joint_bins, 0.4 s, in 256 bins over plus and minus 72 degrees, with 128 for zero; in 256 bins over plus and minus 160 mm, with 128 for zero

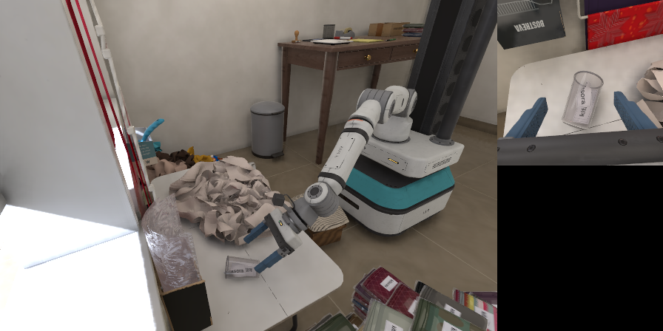R joints -23 73 48 -71 29 -90, 910 255 79, 80 -15 -58, -19 -98 0, 90. Torso joints 12. Camera 1116 664 611, -38 -78 -50, -89 46 -3

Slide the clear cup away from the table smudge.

129 137 116 133 128 122 208 128
